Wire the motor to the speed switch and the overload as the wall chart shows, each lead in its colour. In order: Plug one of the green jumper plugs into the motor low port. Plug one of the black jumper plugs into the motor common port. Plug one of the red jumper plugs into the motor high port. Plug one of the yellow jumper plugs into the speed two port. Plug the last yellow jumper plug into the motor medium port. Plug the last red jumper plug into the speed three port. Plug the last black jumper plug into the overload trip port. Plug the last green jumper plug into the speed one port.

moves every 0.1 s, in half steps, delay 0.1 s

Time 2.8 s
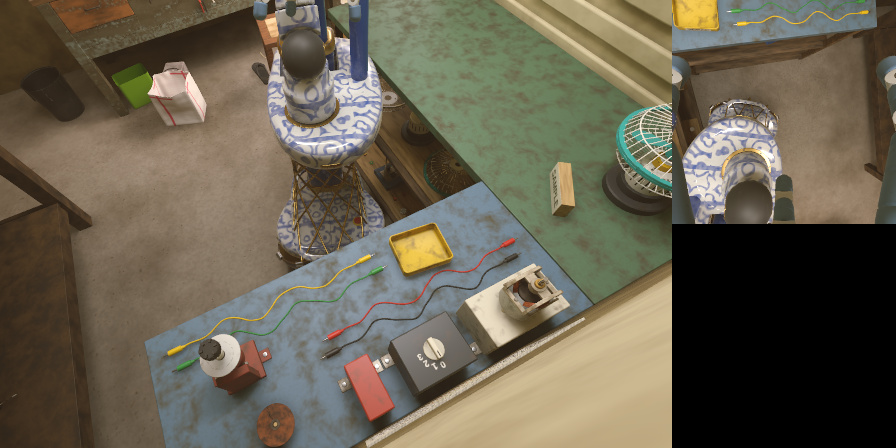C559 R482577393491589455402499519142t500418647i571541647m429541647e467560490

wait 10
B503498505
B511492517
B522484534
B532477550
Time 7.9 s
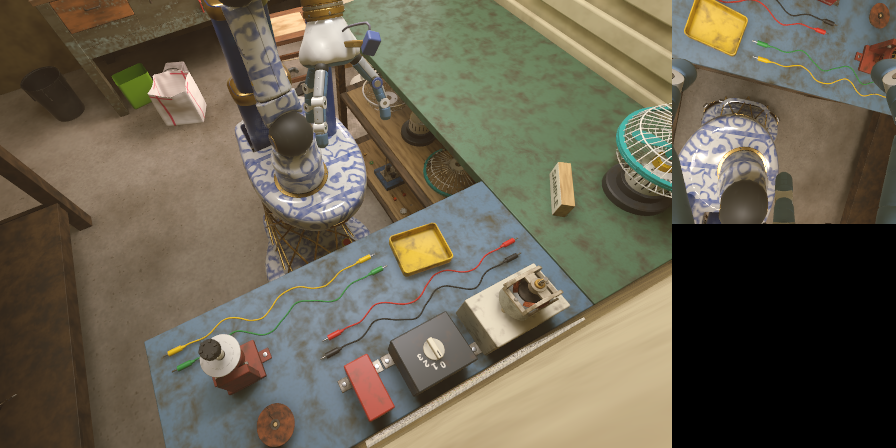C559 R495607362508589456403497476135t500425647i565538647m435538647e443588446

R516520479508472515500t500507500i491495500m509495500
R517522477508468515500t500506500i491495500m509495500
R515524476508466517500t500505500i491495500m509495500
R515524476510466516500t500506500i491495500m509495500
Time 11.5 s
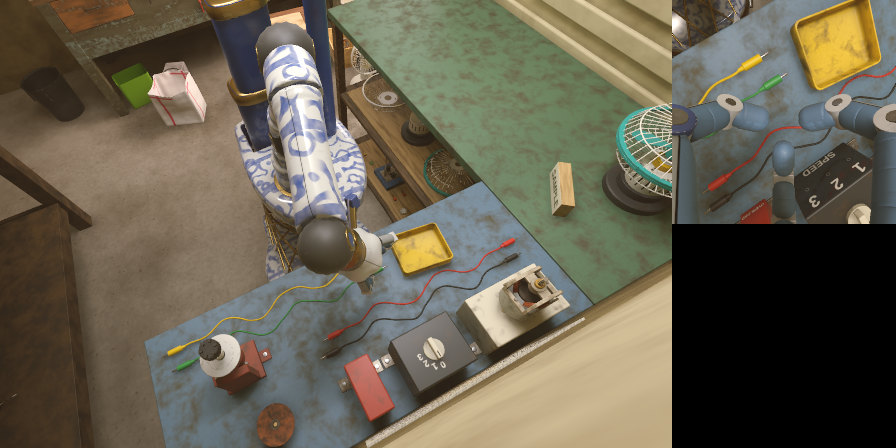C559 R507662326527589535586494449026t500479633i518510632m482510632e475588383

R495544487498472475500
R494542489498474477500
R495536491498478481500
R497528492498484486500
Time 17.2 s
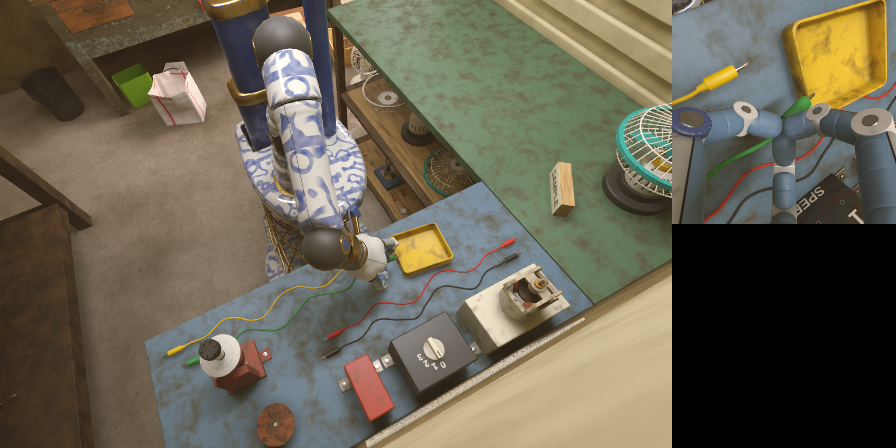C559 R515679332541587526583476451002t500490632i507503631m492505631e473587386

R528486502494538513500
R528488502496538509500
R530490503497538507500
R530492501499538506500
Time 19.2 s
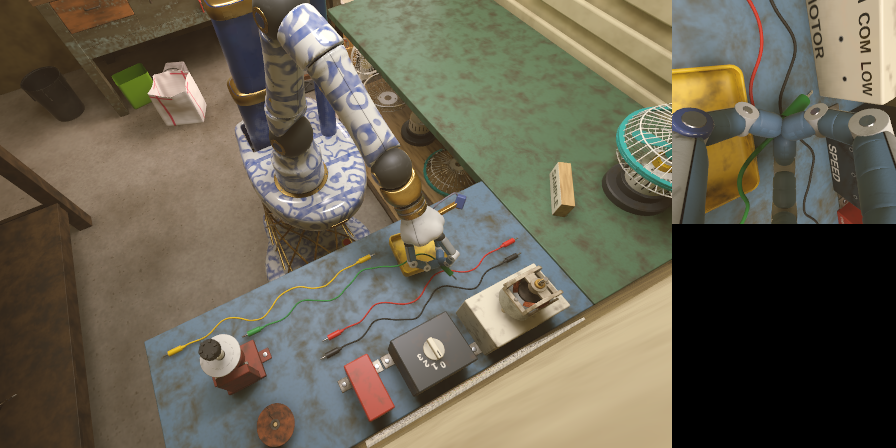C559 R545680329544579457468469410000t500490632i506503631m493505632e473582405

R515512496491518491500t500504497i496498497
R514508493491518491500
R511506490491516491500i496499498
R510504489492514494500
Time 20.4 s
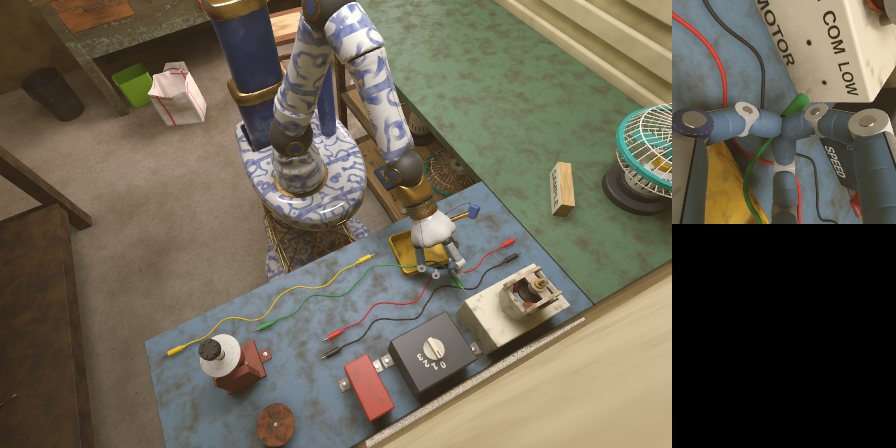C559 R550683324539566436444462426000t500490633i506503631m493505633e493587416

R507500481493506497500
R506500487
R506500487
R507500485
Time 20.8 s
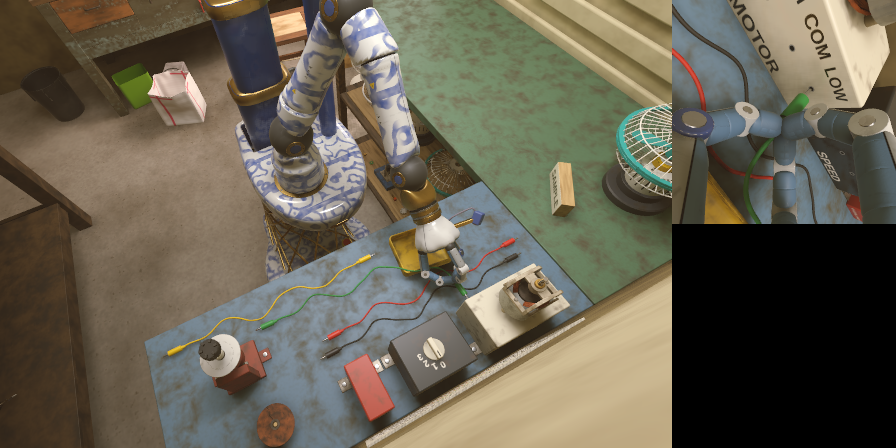C559 R551683320538562431440460431000t500490633i506503631m493505633e500590417

R508498482
R510498478
R512500475t500505497i495498497m507496495
R514500475t500506497
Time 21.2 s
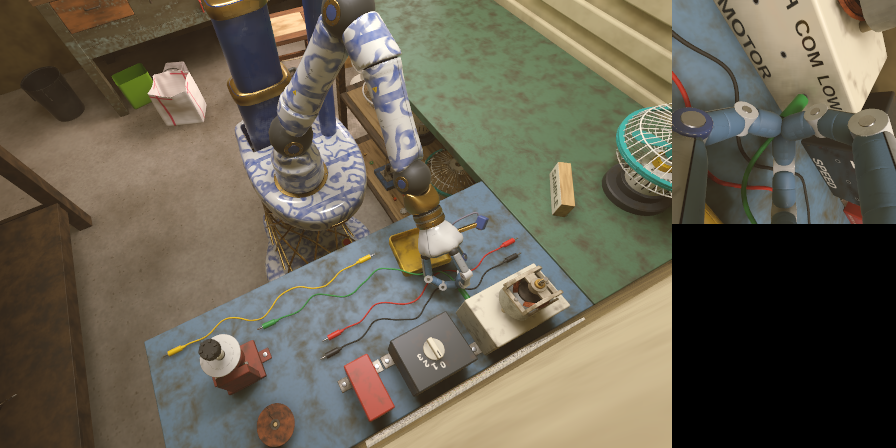C559 R553683317538562431440460431001t500490632i505503631m492504633e501591414

R508500482i495498497
Rt500507496m509496495
R503502495
R499502502
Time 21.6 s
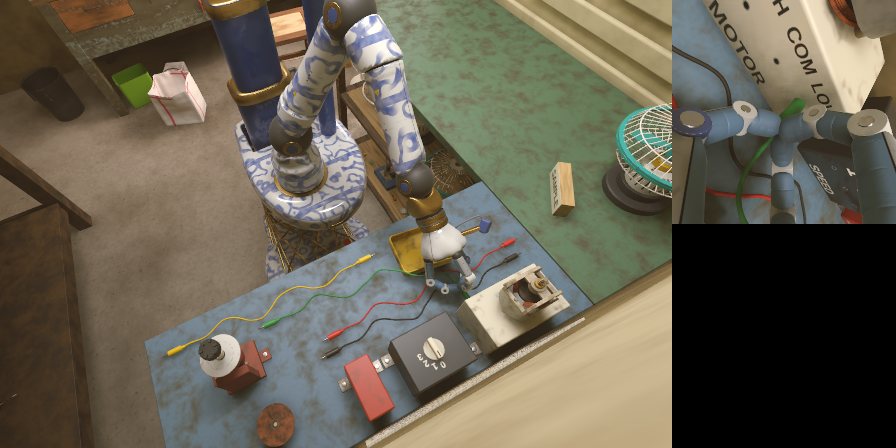C559 R554683316538562431440460431001t500489633i504502630m490504632e501591413

R497502505
R495502506
R496500505
R497500503
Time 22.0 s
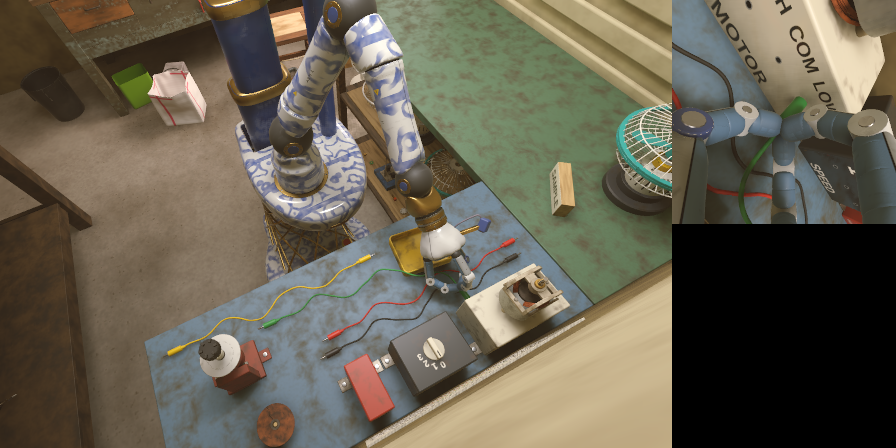C559 R553683316538562431440460431001t500490633i505503631m492505633e501591414

Ri495497496m509495493
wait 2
Rt500503497i498499498m505497495
Rt500497499i504503500m498500498
Rt500494499i508505501m494503499
Rt500493500i508505502m493503500
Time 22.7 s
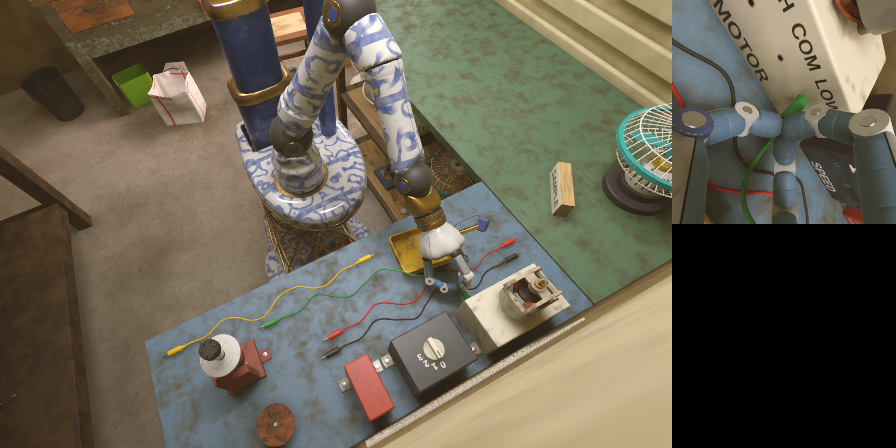C559 R553683317538562431440460431003t500489632i507504631m492505632e501591414

Rt500496501
hold
hold
R501498503
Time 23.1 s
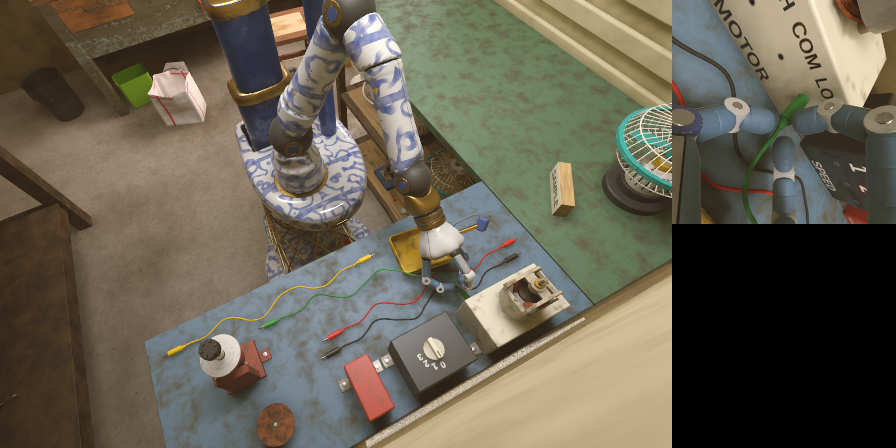C559 R553683317538562431440460431017t500484633i514508632m486508632e501590415

R501490512502498501500
R501482522504496502500
R504482524513488506500
R511488518521480512500t500497500i503501500m498501500
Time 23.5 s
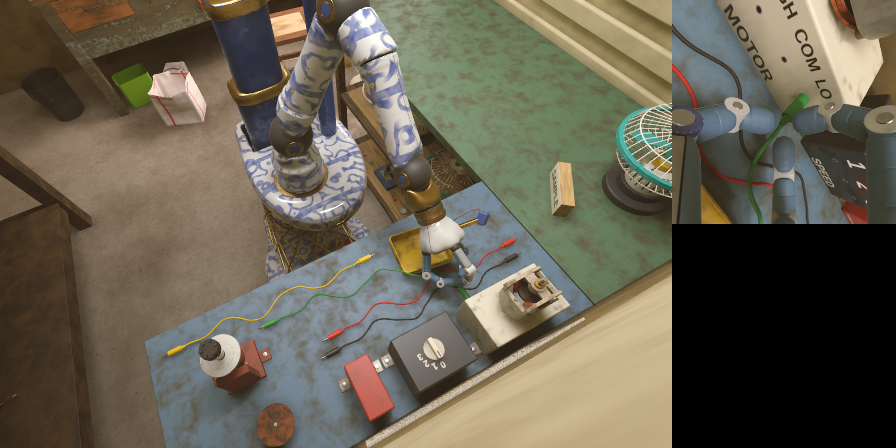C559 R554680321540565435443462427017t500484633i514508632m486508632e495588415

R513488510525476518500t500495500i504502500m496502500
R515488511524476520500t500496500i504502500
R517488515522474519500
R519492516522472519500
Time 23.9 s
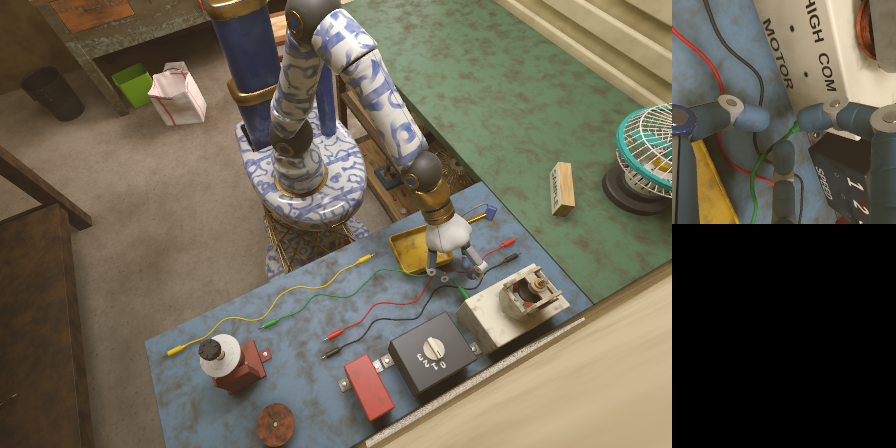C559 R556679323539578452459468415025t500479633i517510632m482510632e486585404

R522494515520472518500
R525496514520470518500
R525498514517468517500
R525498514511466514500
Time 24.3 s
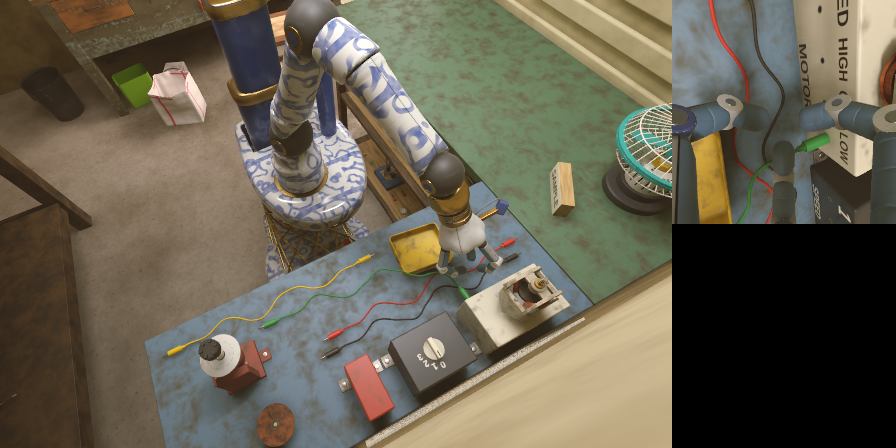C559 R561678328536590474485478404026t500479633i518510633m482510633e486587396

R526498514508466510500
R529498513504464506500
R531500514502462501500
R528500515498462495500
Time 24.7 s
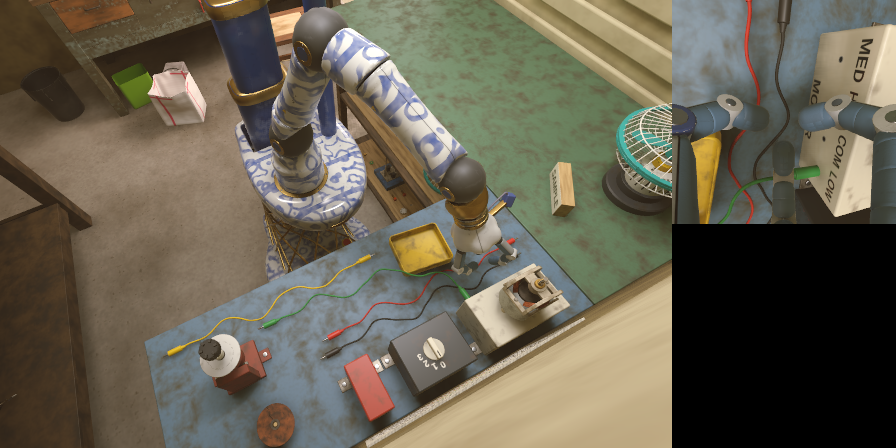C559 R567678331536592486513481403026t500479633i518510633m482510633e489589391

R527500513496464489500
R526502514496466485500
R525504512499468479500e492504483
R524504511498468477500e490504478
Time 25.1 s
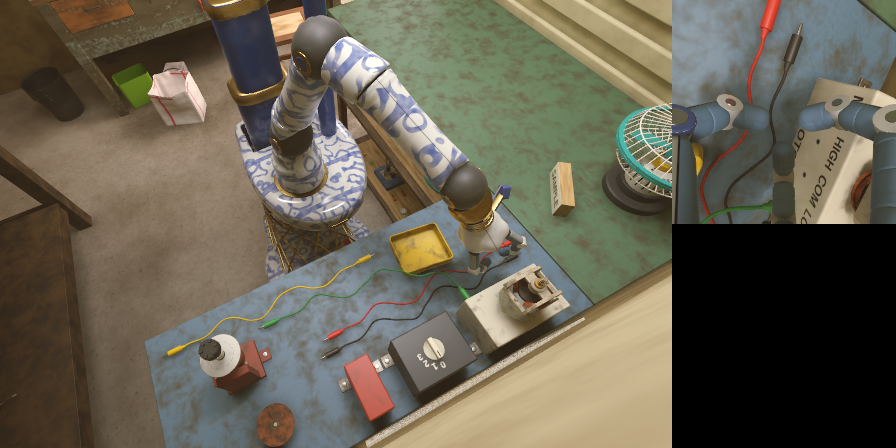C559 R573678334546589494532477408026t500479633i518510633m482510633e488590388

R523506508499472478500
R521508507500476480500
R519512507500482487500
R517514506499490493500
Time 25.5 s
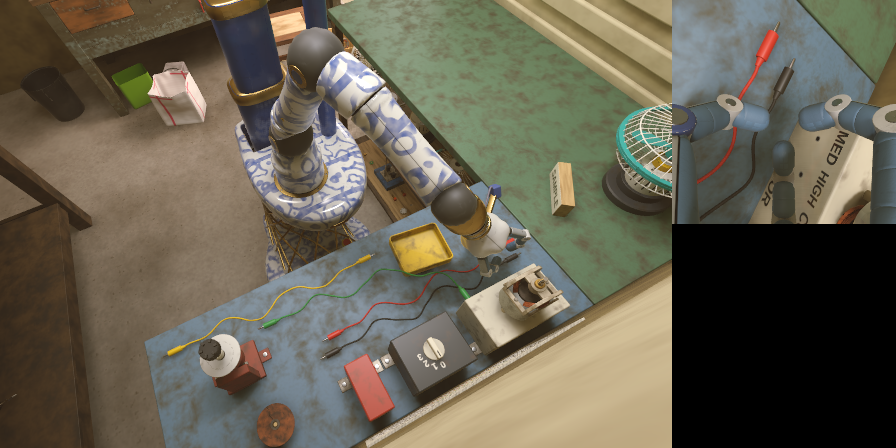C559 R578680336559580504546470416026t500479633i518510633m482510633e487592381

R512510503
hold
hold
hold
R511508501
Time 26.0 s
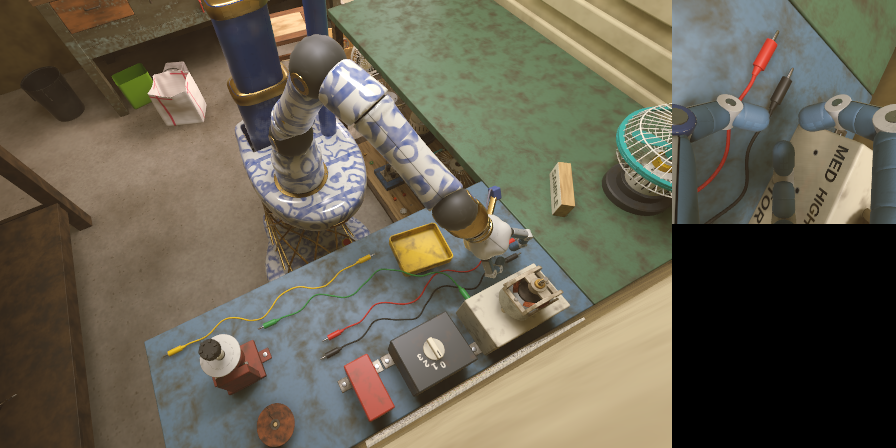C559 R580681337560580505547470417026t500479633i518510633m482510633e488593380

R522520501
R528532502
R525538503
R519538502
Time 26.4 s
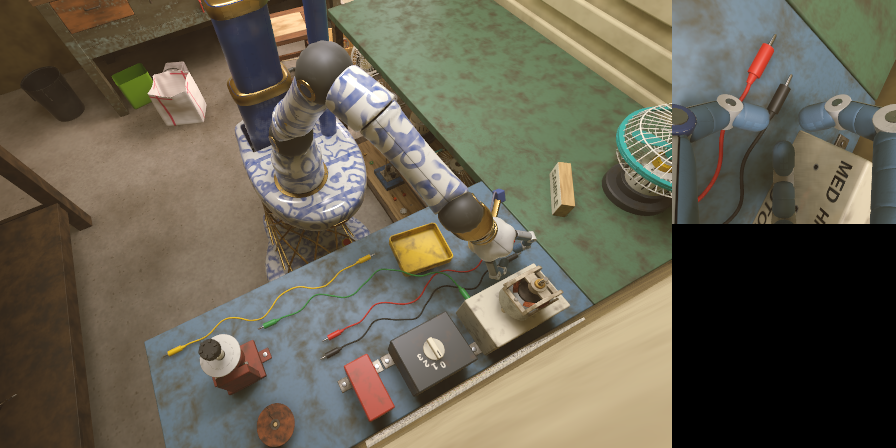C559 R584685337560580505547470417026t500479633i518510633m482510633e490595378

R513532501501502498500
R504522500
R500514500500500500500
hold
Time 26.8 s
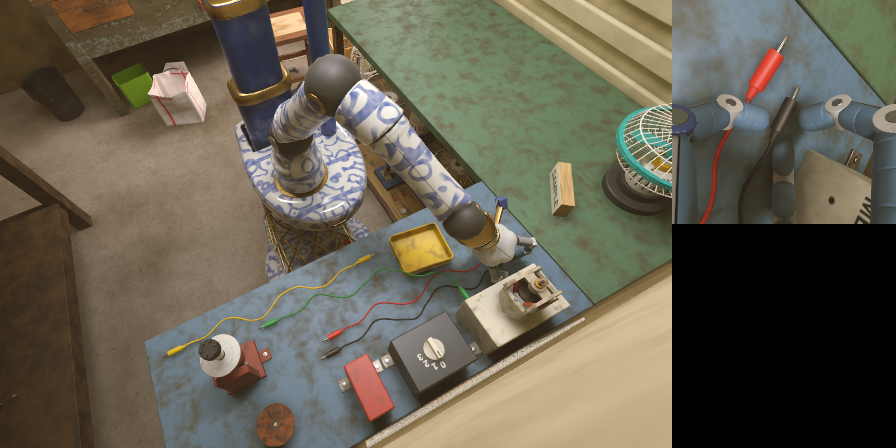C559 R586692337561579505546470416025t500480632i518510633m482510633e493598375

hold
Rt500498501
hold
Rt500502501i498499500m502498500
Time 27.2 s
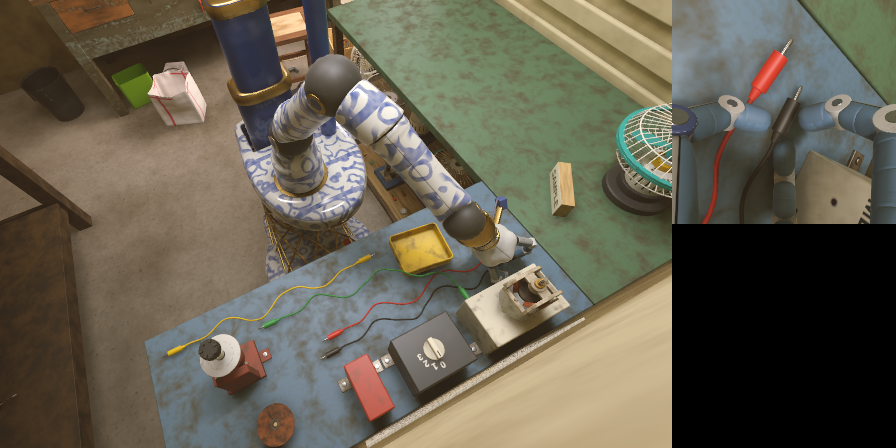C559 R586692337560580505546470416025t500480632i518510633m482511632e493598375

Rt500504501i496498500m504497500
Ri496498500
Rt500504500i496498500m504497500
Rt500503501i496498500m504497500
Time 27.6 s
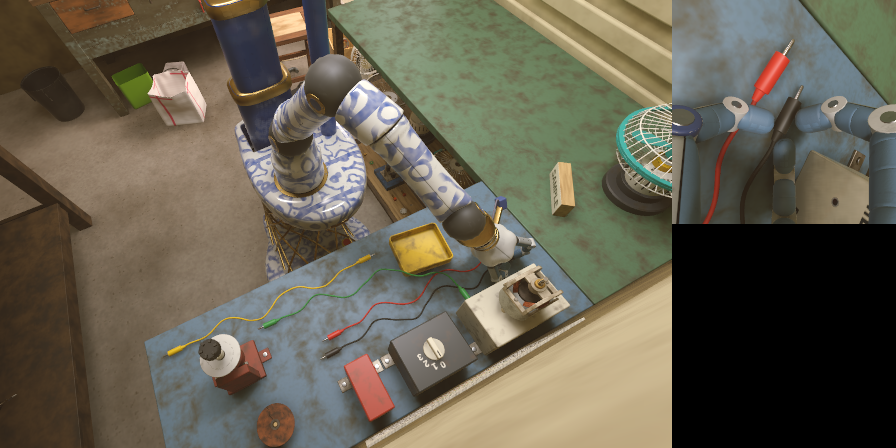C559 R586692337560580505546470416017t500484632i515508633m486509632e493598375

Rt500503501i496497500m504497500
Rt500504501i496497500m504497500
Rt500504500i496497500m504497500
Rt500499500i495498500m500499500
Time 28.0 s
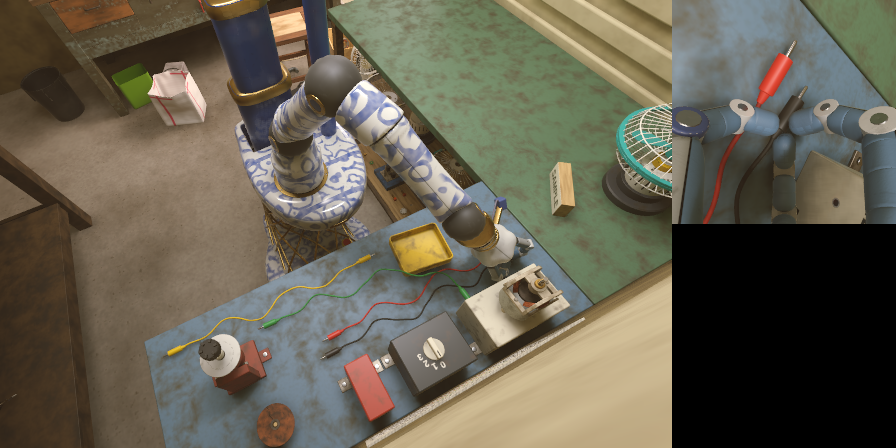C559 R586692337560580505546470416009t500488633i511506633m489506633e493598375

Rt500501499i498499499m502499499
Rt500504498i495498497m505497497
Ri496498497m506497496
Rt500504498
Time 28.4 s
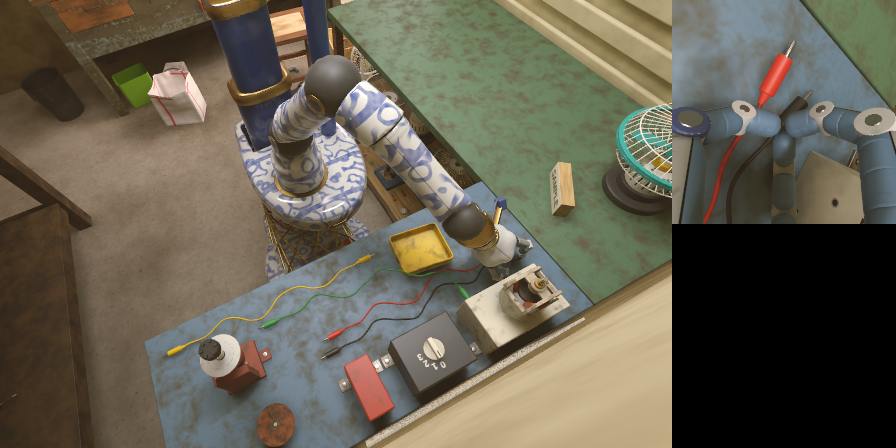C559 R586692337560580505546470417005t500489632i508505631m491506633e493598375

R501498498t500504497i496498498m506496495
R500492500t500505497i496497498m506495495
R500480500
R500470500t500503498i498499499m504496496
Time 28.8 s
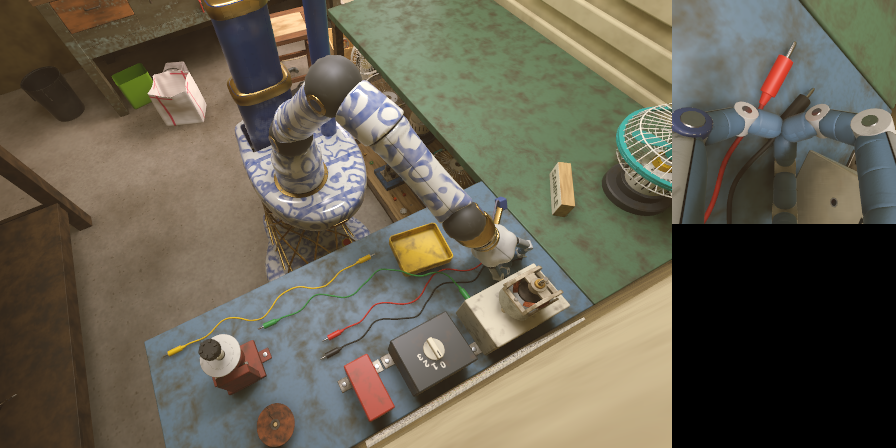C559 R586692337560580505546470417001t500490632i506503630m492506632e493598375

R500462500t500503498
R500462500
R499476502
hold
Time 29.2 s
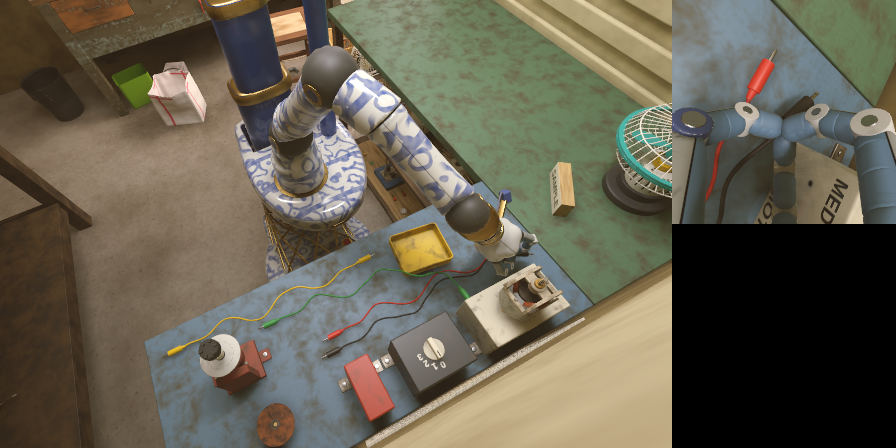C559 R586684337560580505546470417001t500490632i506503630m492505632e492596378

hold
hold
R496494498501506503500
R492488498499512506500
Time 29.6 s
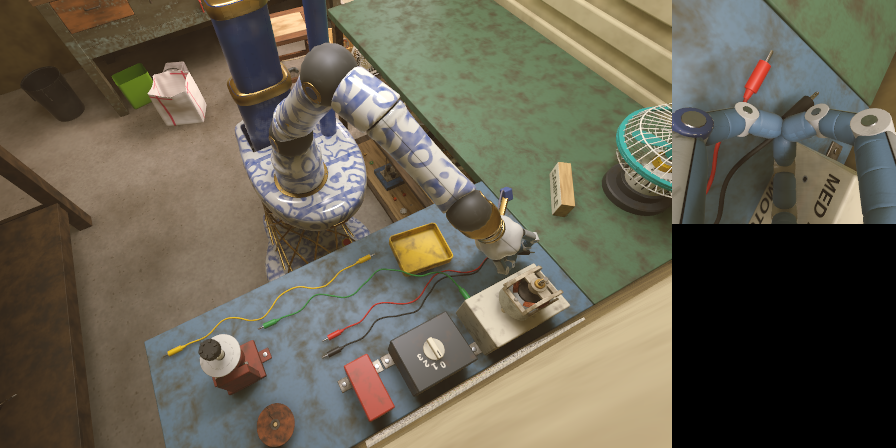C559 R586684337560580505546470416001t500490632i506503630m492505632e492596378

R487484500500520513500
R481482498500526520500
R475480497501530521500
R470480497502532519500t500504498i497498499m506496496
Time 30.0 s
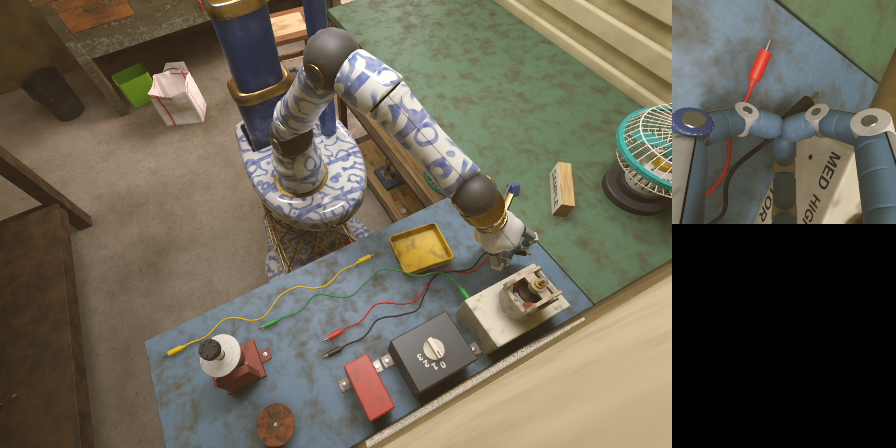C559 R582680336550586495533475409001t500490632i506503630m492505632e493592387

R469484496503532517500i497499499m505497497
R469488495502534514500i497498498m506496496
R466492493502536510500i497499498m505496496
R463496494502536505500t500505497i496498498m506496495
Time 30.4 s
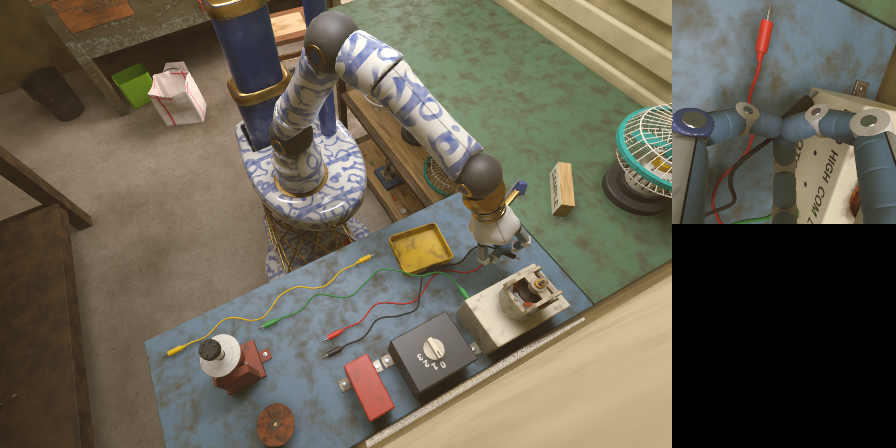C559 R575678335539591486512480403001t500491632i506503630m492505632e493590393

R463498494500536500500t500504498i497499499m505496497
R466502493499536497500m505496496
R466504493496534494500t500505497i496498498m506496495
R467508491492534490500m506496496
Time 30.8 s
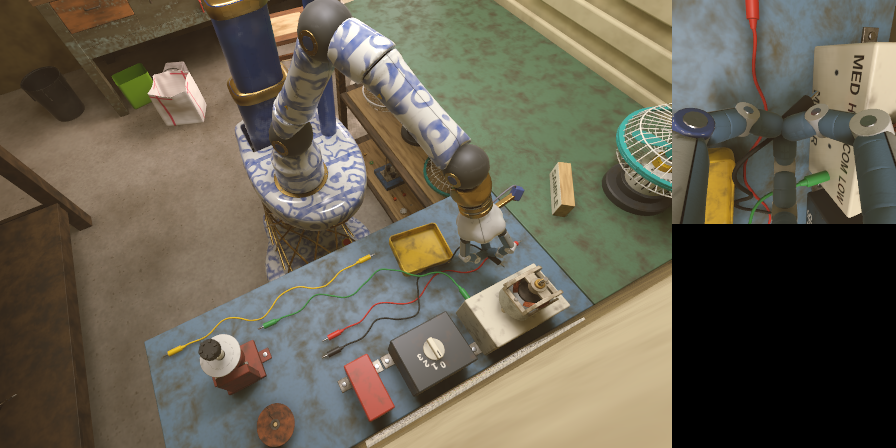C559 R567678333536590475487479403000t500491633i506503631m492505633e490587398

R469510490488532488500m507495495
R474512490486530487500t500506496i495497497
R478514490484530486500m508495494
R481514489483528485500i494497496
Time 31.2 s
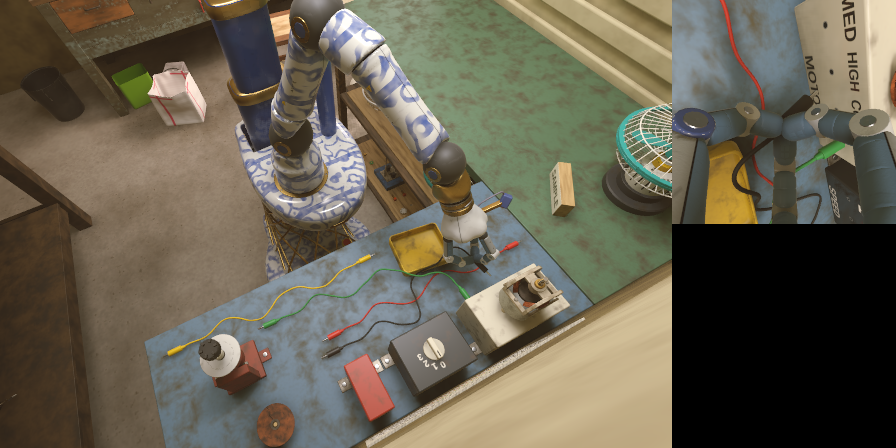C559 R562680331537585461466473410000t500491633i506503631m493505633e488586402

R485516489482526487500
R492516488484522488500
R499510488488516492500
R501506489492512494500t500505496i495497497m507495494
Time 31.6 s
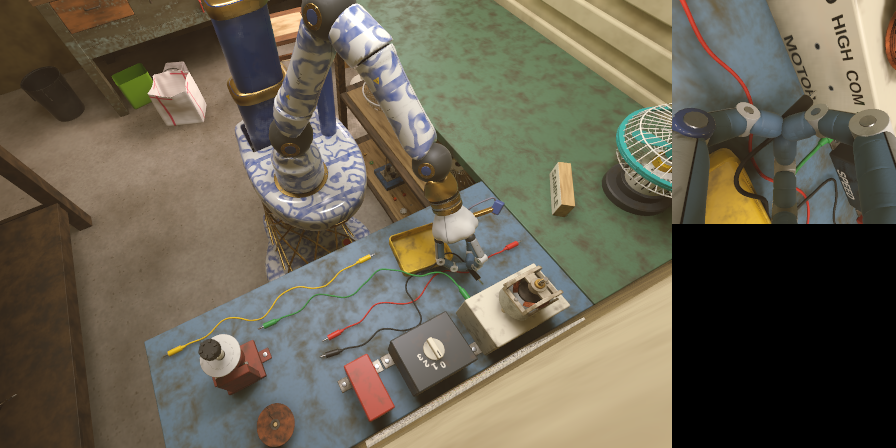C559 R560683328536575445447467422000t500491633i505503631m493505633e494587412

R501504494495508497500t500504497i496498498m506496496
hold
hold
hold
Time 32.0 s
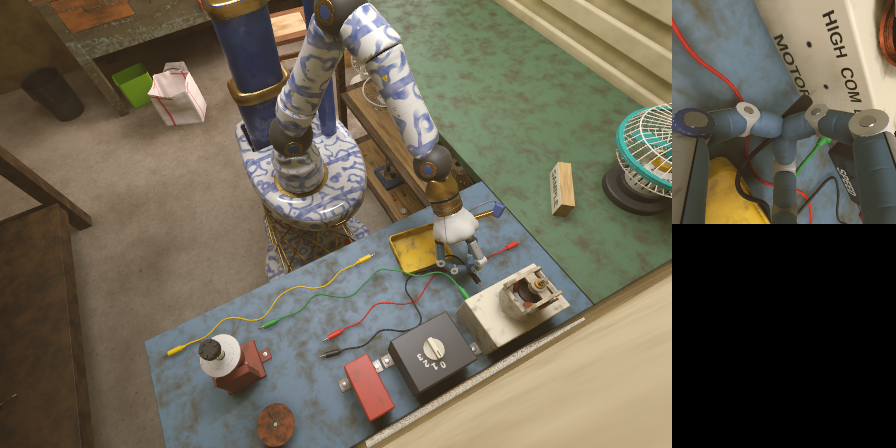C559 R560683327535573442444466424000t500491633i506503631m493505633e497589415

hold
R501496494
R501492489
R501494487
R505498489
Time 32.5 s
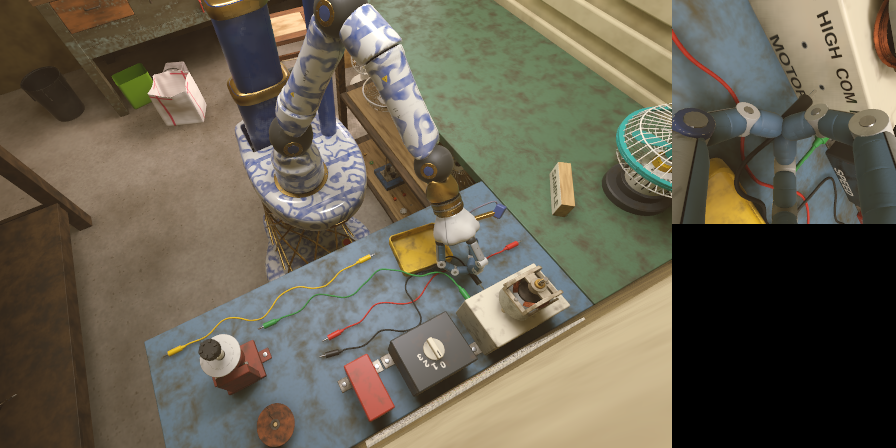C559 R560683326535573441444466424000t500491633i506503631m493505633e497589414

R506500487
R509502486
R508502482
R513502477t500506497i496498497m507495495
